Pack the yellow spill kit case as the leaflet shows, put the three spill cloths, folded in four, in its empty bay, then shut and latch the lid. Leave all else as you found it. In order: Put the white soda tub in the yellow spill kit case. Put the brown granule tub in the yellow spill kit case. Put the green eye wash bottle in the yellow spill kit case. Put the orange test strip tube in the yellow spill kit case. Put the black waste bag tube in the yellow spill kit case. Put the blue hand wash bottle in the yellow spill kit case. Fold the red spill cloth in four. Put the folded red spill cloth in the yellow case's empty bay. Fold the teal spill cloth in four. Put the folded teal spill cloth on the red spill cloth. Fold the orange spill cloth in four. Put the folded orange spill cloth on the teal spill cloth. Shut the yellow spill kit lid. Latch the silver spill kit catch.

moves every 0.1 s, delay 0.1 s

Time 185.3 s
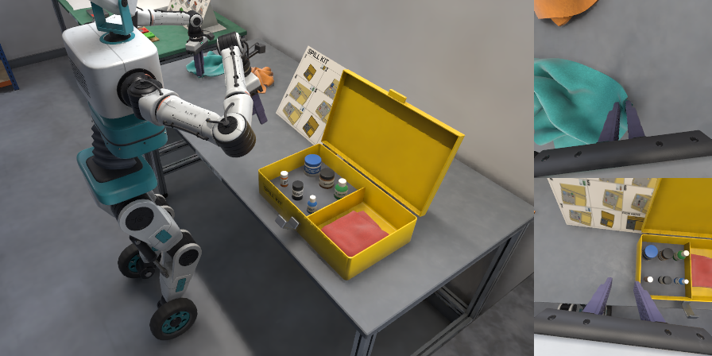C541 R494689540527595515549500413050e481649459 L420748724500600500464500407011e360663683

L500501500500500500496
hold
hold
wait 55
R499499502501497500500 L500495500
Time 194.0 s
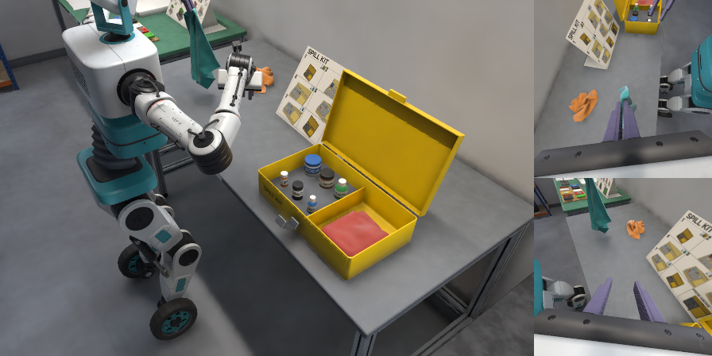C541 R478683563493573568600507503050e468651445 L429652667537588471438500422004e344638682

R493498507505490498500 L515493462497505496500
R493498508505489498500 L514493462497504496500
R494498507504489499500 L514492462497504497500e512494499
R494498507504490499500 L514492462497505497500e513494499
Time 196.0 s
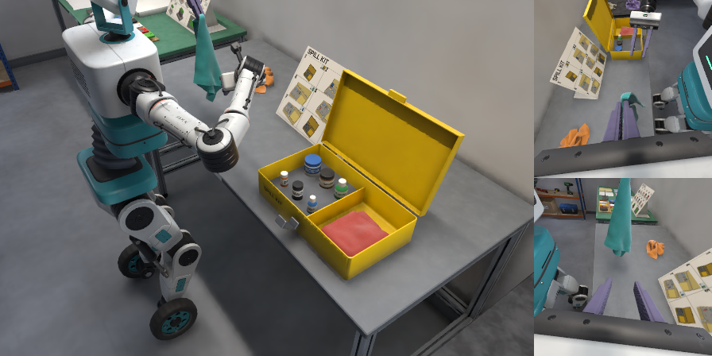C541 R473682569475564573595500533050e472652449 L442646635540582459428500430004e357633682

hold
hold
hold
hold
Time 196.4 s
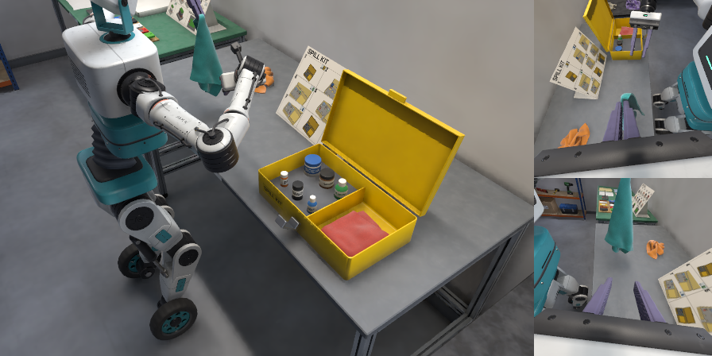C541 R473682569475564573595500533050e472652449 L442646635540582459428500430004e357633682

hold
hold
hold
hold
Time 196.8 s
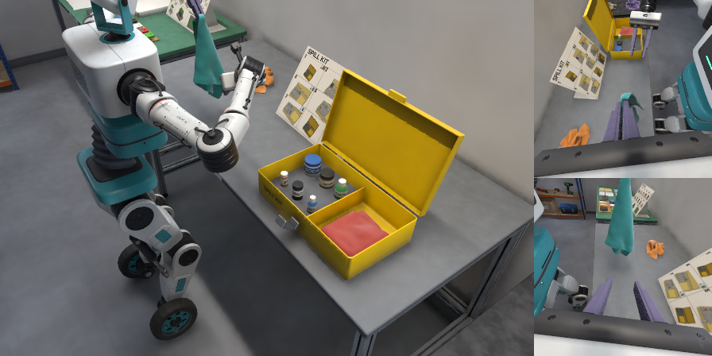C541 R473682569475564573595500533050e472652449 L442646635540582459428500430004e357633682

hold
hold
hold
hold
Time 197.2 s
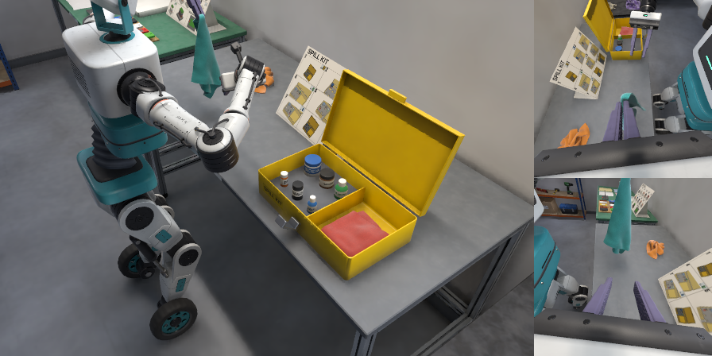C541 R473682569475564573595500533050e472652449 L442646635540582459428500430004e357633682

hold
hold
hold
hold
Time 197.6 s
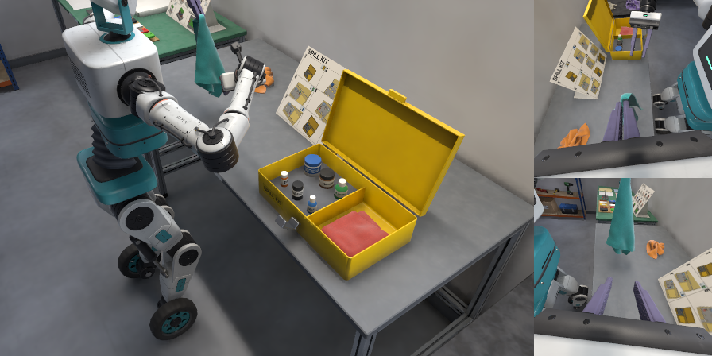C541 R473682569475564573595500533050e472652449 L442646635540582459428500430004e357633682

hold
hold
hold
hold
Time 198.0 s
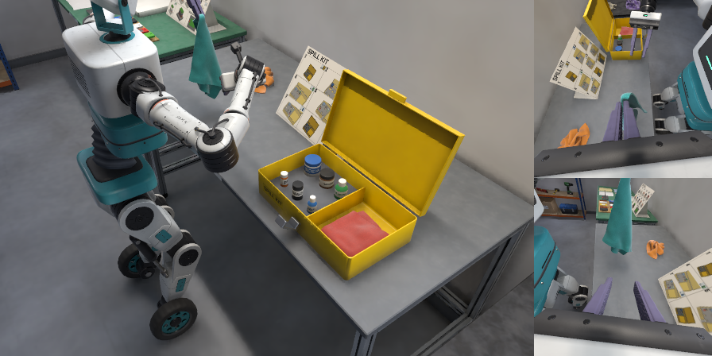C541 R473682569475564573595500533050e472652449 L442646635540582459428500430004e357633682

hold
hold
hold
hold
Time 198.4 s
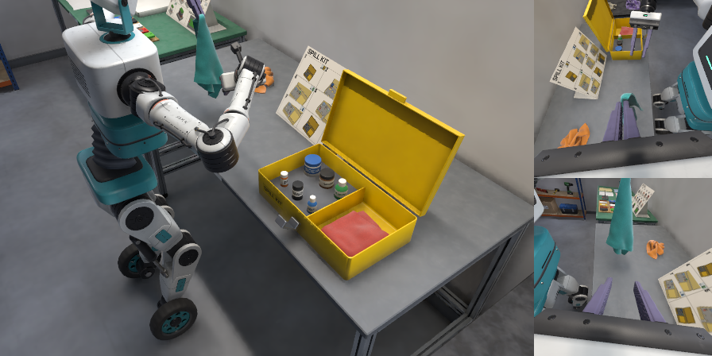C541 R473682569475564573595500533050e472652449 L442646635540582459428500430004e357633682

hold
hold
hold
hold
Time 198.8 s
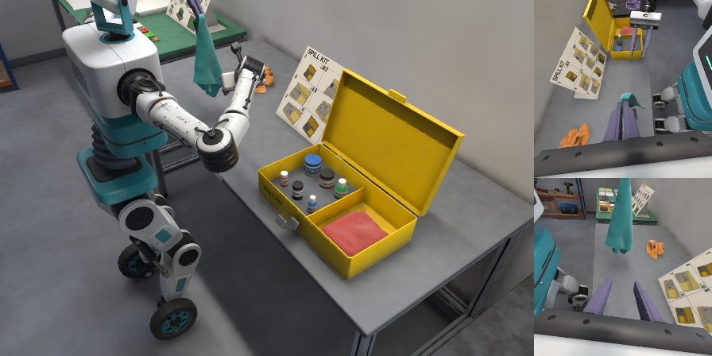C541 R473682569475564573595500533050e472652449 L442646635540582459428500430004e357633682

hold
hold
hold
hold
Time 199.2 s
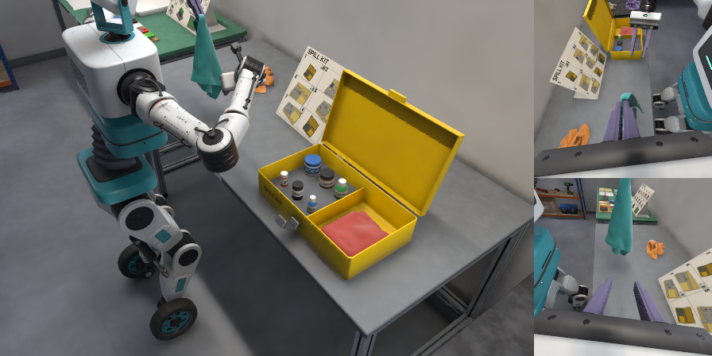C541 R473682569475564573595500533050e472652449 L442646635540582459428500430004e357633682

hold
hold
hold
hold
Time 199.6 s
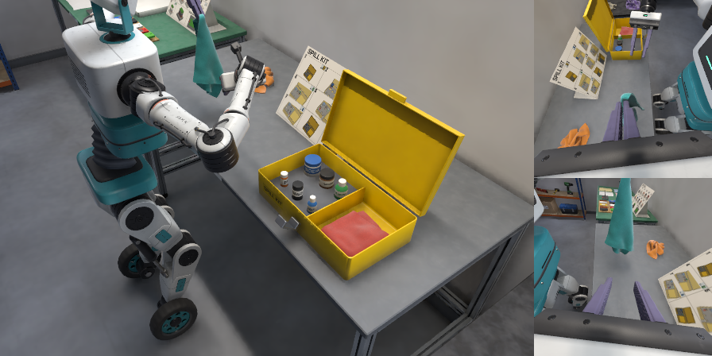C541 R473682569475564573595500533050e472652449 L442646635540582459428500430004e357633682

hold
hold
hold
hold
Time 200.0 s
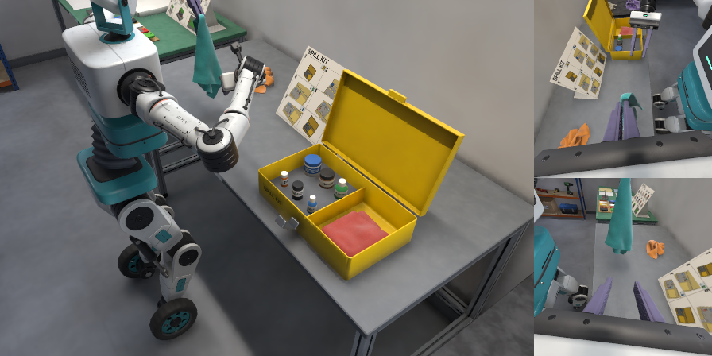C541 R473682569475564573595500533050e472652449 L442646635540582459428500430004e357633682

hold
hold
hold
hold
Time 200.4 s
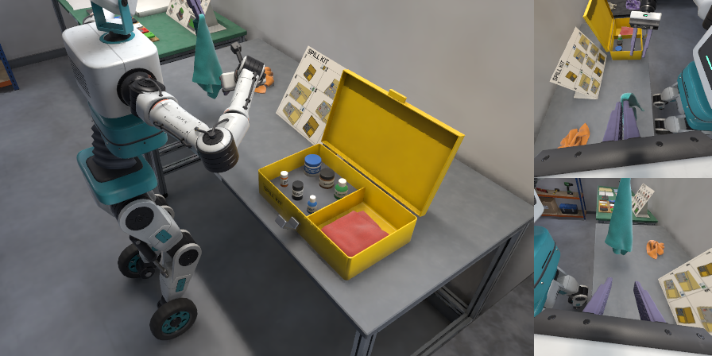C541 R473682569475564573595500533050e472652449 L442646635540582459428500430004e357633682

hold
hold
hold
hold
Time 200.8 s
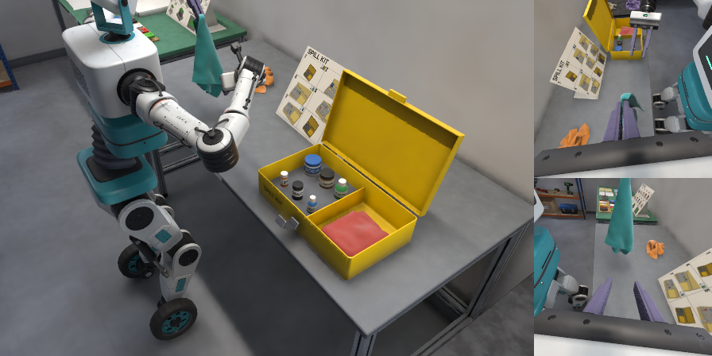C541 R473682569475564573595500533050e472652449 L442646635540582459428500430004e357633682

R500501504501500500500 L500500500500496500500
R499502508502500501500 L501500500500492500500
R499503511503500501500 L502500500500489500500
R499503514504501501500 L502500500500486500500
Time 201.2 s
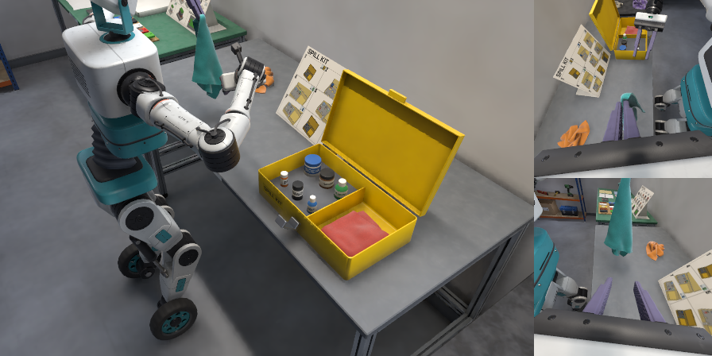C541 R472682572474562574594500533050e472653449 L442646635543582462434500425004e356633682

R498504515505501501500 L502500501500484500500
R498504515505501501500 L502499501500484499500
R498503515505501502500 L503499500500484500500
R498503515505501502500 L503500500500484500500
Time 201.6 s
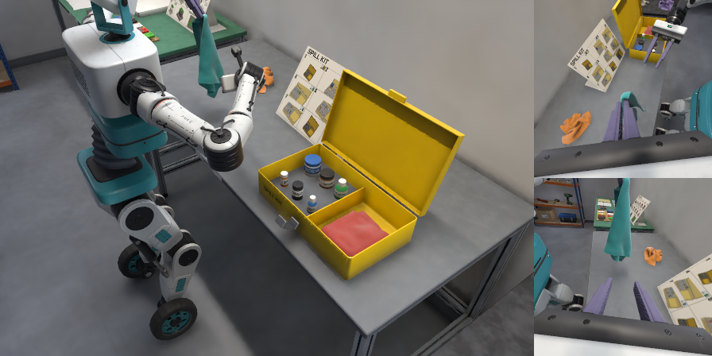C541 R472684578474557578595500532050e475654452 L443646635551582474454501411004e353632681

R499503516505501501500 L502500500500484500500
R499503515505501501500e506501506 L501500501500484500500e497491497
R499504515505501501500 L501500501500484500500
R499503515505502501503 L501500501500484500500
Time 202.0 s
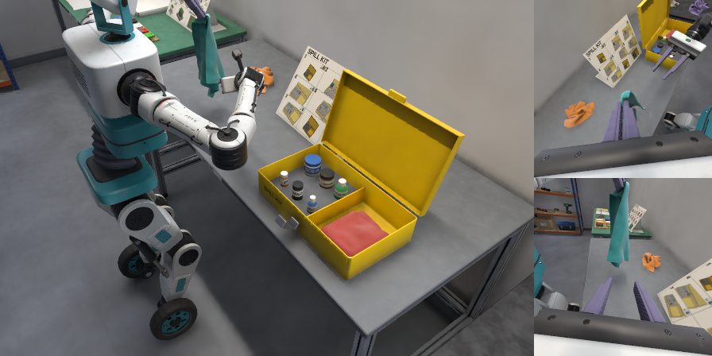C541 R471685585474550582595500530050e477656455 L444646635556582487476500403004e352628680

R498504515505502502500 L501500501500484500500
R498504515505501501500 L501501501500484500500
R499504515505501501500 L501500501500484500500
R499503515505501501500 L501500501500484500500
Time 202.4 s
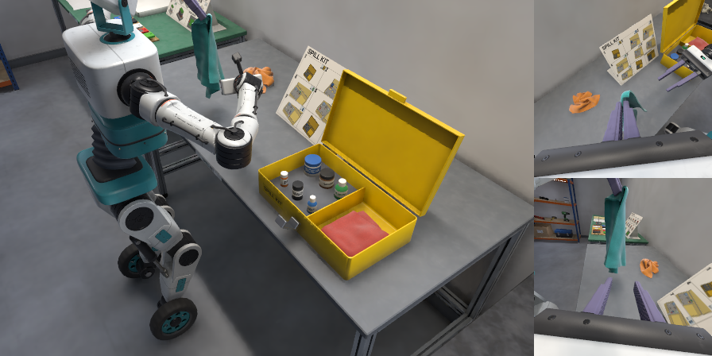C541 R470687592475543587596499529050e480658458 L445646635557582501500500400004e354624679

R498503514504501502500 L501500501500484500500
R498503514504501502500 L500500501500484500500
R499504515505501501500 L500500500500484500500e507484492
R499503515505501501500 L500500501500484500500
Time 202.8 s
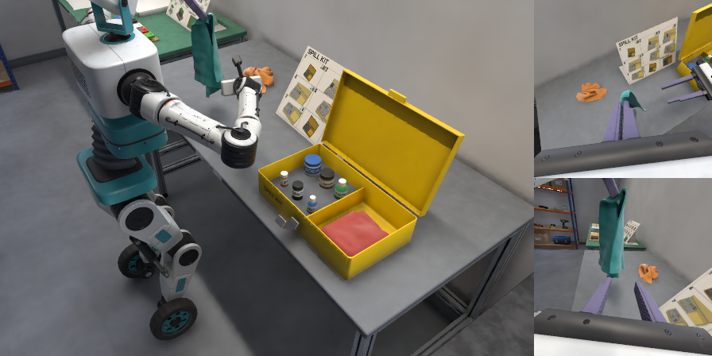C541 R469688598474537589596500527053e483661462 L445646636556582514525500403004e358619676

R498503515505501501500 L500500501500484500500
R498503515505501501500 L500500500500484499500
R498504514505501502500 L500500500500484499500
R499504514505501502500 L499500500500484500500
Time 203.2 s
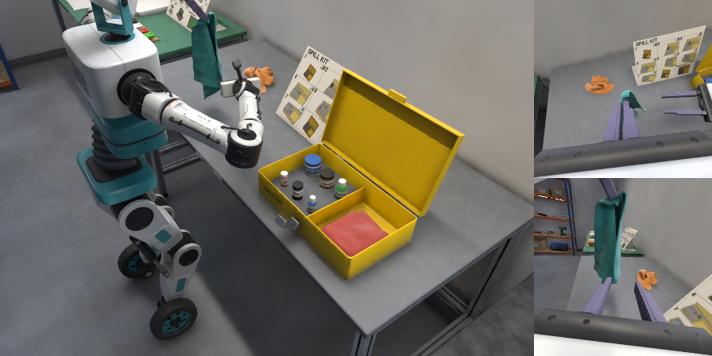C541 R468690606475528593597500526053e486667468 L445646636550582529550500413004e364611671

R499503515505501501500 L499500501500484500500
R499503514504501501500 L499500501500485500500
R499503511503501501500 L499500500500488500500
R499502507502501501500 L499500500500492500500
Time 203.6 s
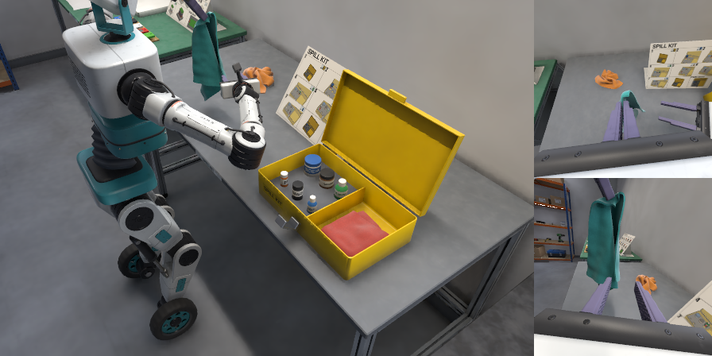C541 R468691611476522594597500525053e487670472 L445646636543582538566500425004e368607667

L500500500500496500500
hold
hold
hold
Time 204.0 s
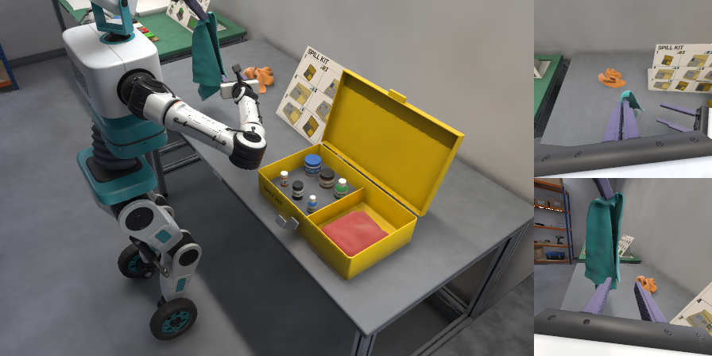C541 R468692612476521595597500524053e487672474 L444646636541582540570500429004e370606666

hold
hold
hold
hold
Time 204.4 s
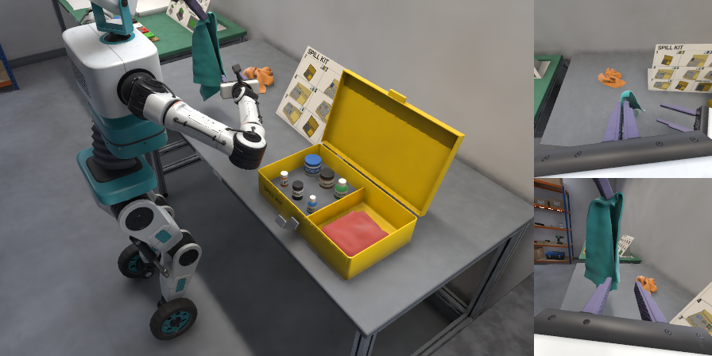C541 R468692612476521595597500524053e487672474 L444646636541582540570500428004e370606666

hold
hold
hold
hold
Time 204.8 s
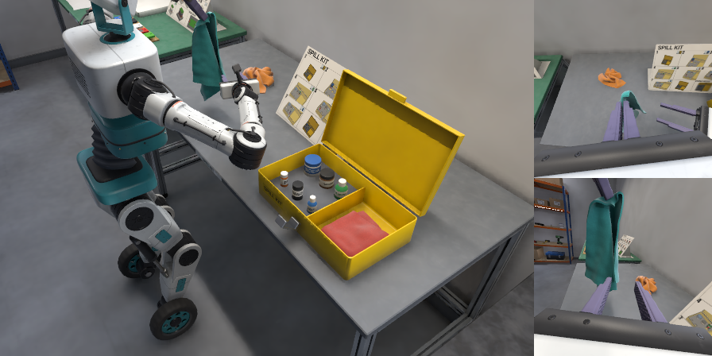C541 R468692612476521595597500524053e487672473 L444646636541582540570500428004e370606666

hold
hold
hold
hold
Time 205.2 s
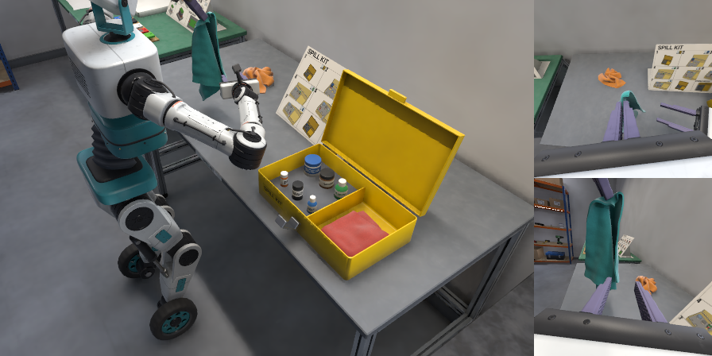C541 R468692612476521595597500524053e487672473 L444646636541582540570500428004e370606666

hold
hold
hold
hold
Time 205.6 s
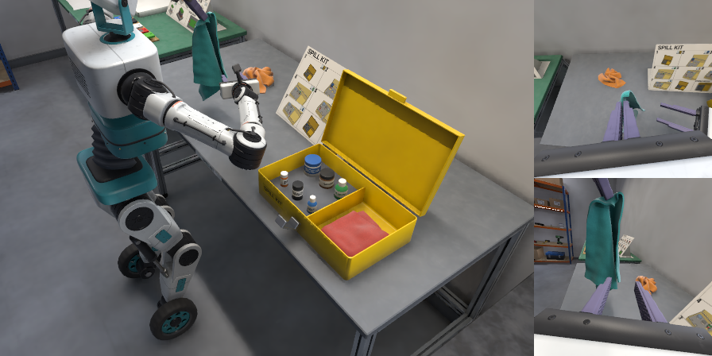C541 R468692612476521595597500524053e487672473 L444646636541582540570500428004e370606666

hold
R500500501500500500495
R497503506501499500500
R494506512501498500483
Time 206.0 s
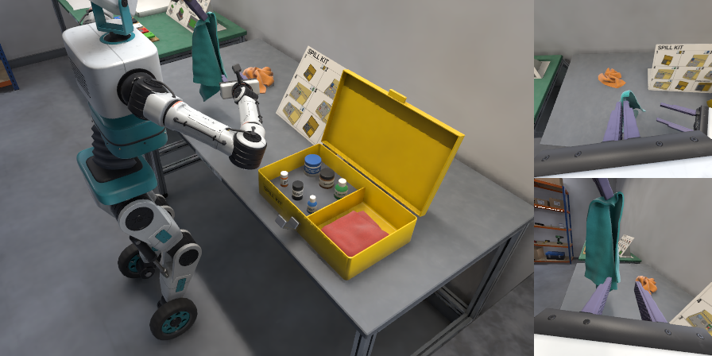C541 R468692613476521595597500524053e487672474 L444646636541582540570500428004e370606666

R491509518501496500500
R490510522501496500500e505513524
R491508521e506506523
R494505518500499500497e506500520
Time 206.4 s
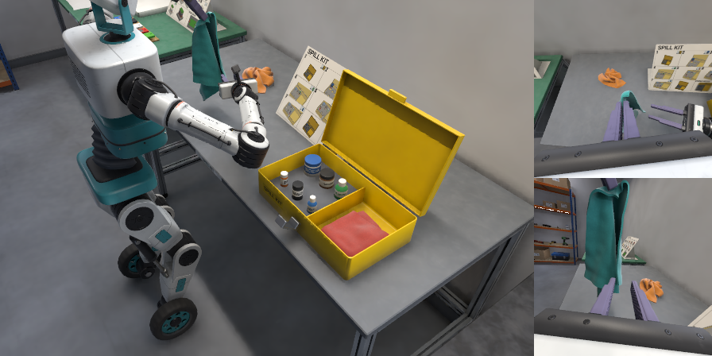C541 R464696621471519594596500529036e489677482 L444646636541582540570500428004e370606666

R495505517500500500500e507496519
R495504516e507494519
R496503513e505495515
R498501508e503495510
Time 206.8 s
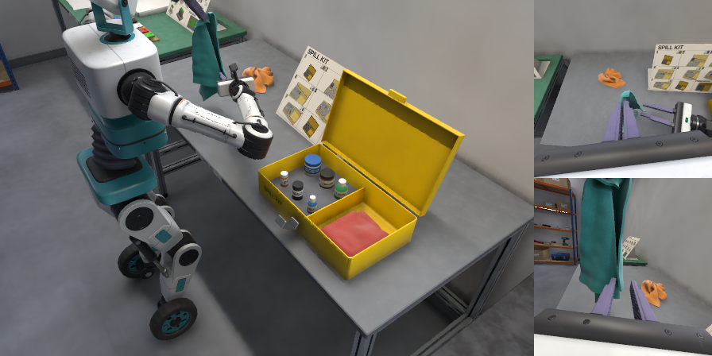C541 R461697628471519594595500530033e492677490 L444646636541582540570500428004e370606666

R499501503e502496505
Re501498501
R500500500
hold
hold
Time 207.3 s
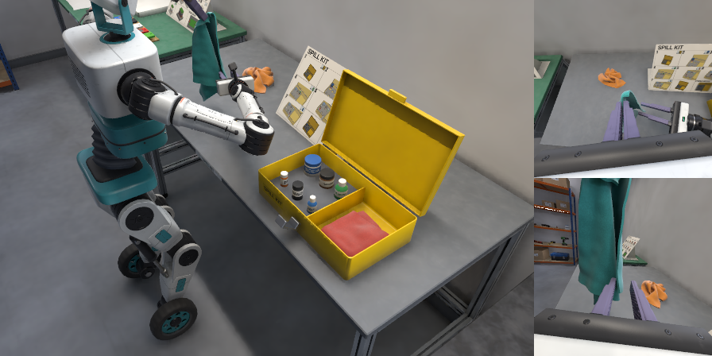C541 R461698630471519594596500529033e493675493 L444646636541582540570500428004e370606666

R500500500500500500485
hold
hold
hold
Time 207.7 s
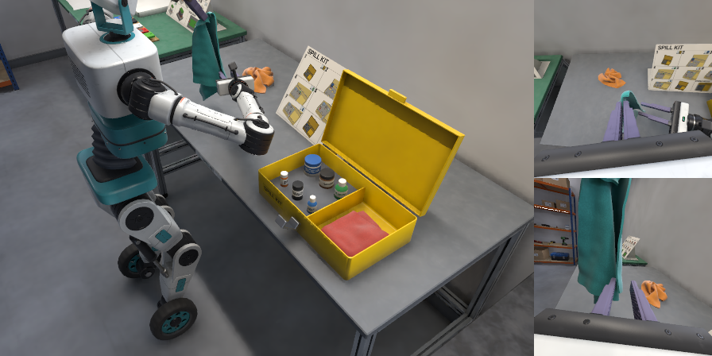C541 R461698630471519594596500529033e493675493 L444646636541582540570500428004e370606666

hold
hold
R500500500500500500490
hold
